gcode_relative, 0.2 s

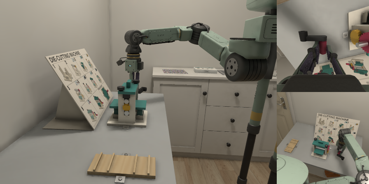R 686 -98 861, 0 0 -100, 12 99 0, 21. Base. Camera 452 811 1118, 21 -94 -28, -97 -23 2

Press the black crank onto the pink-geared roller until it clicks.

G91 G1 X8.9 Y5.0 Z6.3 A-0.1 B-0.5 C-14.7 S12.0
